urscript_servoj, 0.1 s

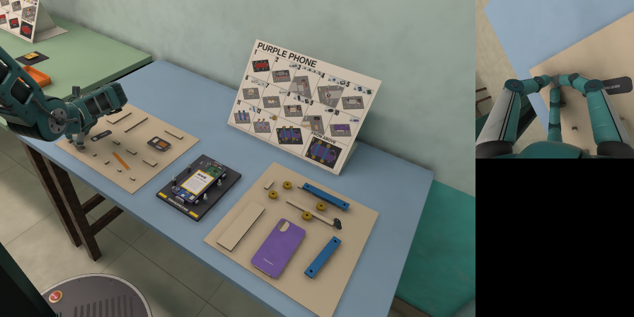R joints -58 16 60 63 -92 68, 133 387 19, -36 22 -91, 86 -30 -42, 17, tips 0 -17 152, 15 9 152, -14 8 152. Torso joints 805. Base. Camera 354 -531 719, 25 69 -68, 96 -29 6
servoj([-1.0114, 0.2792, 1.0423, 1.1079, -1.5996, 1.1946])
rq_move(225)
set_thumb([0.000, -0.017, 0.152])
set_index([0.015, 0.009, 0.152])
set_middle([-0.014, 0.008, 0.152])
set_torso([0.805])
set_base([0.000, 0.000, 0.0000])

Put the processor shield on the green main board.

servoj([-1.0118, 0.2800, 1.0392, 1.1076, -1.5977, 1.1929])
rq_move(224)
set_index([0.015, 0.008, 0.152])
set_middle([-0.015, 0.008, 0.153])
set_base([0.000, 0.000, 0.0002])
